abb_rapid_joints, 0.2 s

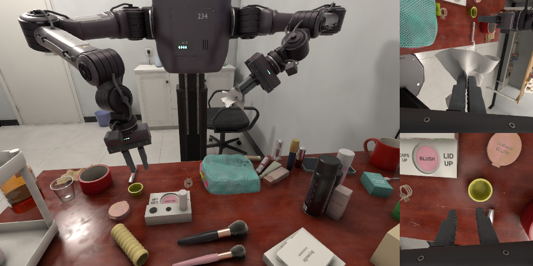R joints 83 48 -100 99 -70 -1 -48, 470 -187 80, -1 15 -99, 13 -98 -15, 27. L joints 99 82 -102 131 -45 29 -30, 366 117 258, -1 -77 -64, 0 -64 77, 3. Torso joints 711. Base. Camera 960 -52 428, -89 8 -45, 9 100 -1
T_ROB_R: MoveAbsJ [83.4,48.0,-100.0,98.9,-69.5,-1.2,-47.8], vmax, fine, tool0;
T_ROB_R: g_MoveTo 26.6;
T_ROB_L: MoveAbsJ [99.1,81.7,-102.5,131.4,-44.8,29.1,-30.1], vmax, fine, tool0;
T_ROB_L: g_MoveTo 2.8;
Set_torso [711.0];
Set_base [0.0,0.0,0.0];

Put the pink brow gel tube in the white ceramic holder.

T_ROB_R: MoveAbsJ [89.6,36.5,-112.4,83.7,-77.6,16.1,-46.4], vmax, fine, tool0;
T_ROB_L: MoveAbsJ [99.0,81.7,-102.6,131.4,-44.7,29.1,-30.2], vmax, fine, tool0;
T_ROB_L: g_MoveTo 5.6;
Set_torso [712.4];
Set_base [0.1,0.0,0.0];
